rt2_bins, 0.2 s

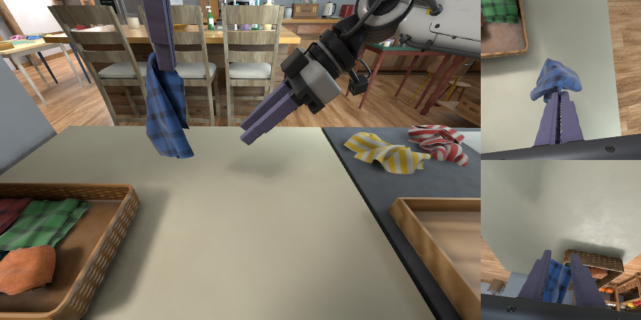R 489 -16 970, 4 67 -74, -100 0 -4, 33. L 498 119 1098, 25 14 -96, 97 0 25, 3. Base. Head 0 40. Camera 155 0 1173, 77 0 -64, 0 -100 0

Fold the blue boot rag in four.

0 131 137 130 140 133 128 187 128 128 123 128 128 128 243 128 128 128 128 128
